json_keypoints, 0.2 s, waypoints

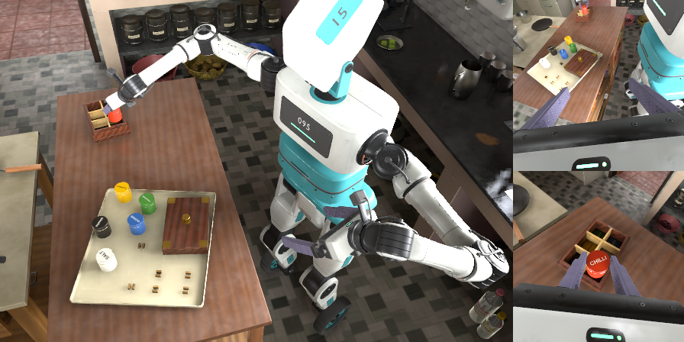R 437 -721 116, 16 -68 -72, -97 -22 0, 49. L 340 234 337, 3 -76 -65, -100 -3 0, 128. Base. Camera 819 601 1164, -44 -52 -74, -79 62 3
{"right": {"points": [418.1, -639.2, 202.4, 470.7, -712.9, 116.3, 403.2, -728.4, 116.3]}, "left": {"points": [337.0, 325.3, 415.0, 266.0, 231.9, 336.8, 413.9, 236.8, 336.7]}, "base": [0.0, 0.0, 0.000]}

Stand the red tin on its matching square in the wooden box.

{"right": {"points": [418.8, -638.5, 198.3, 468.5, -712.9, 112.3, 406.8, -727.1, 112.2]}, "left": {"points": [336.9, 325.4, 414.9, 265.9, 232.0, 336.8, 413.9, 236.9, 336.7]}}
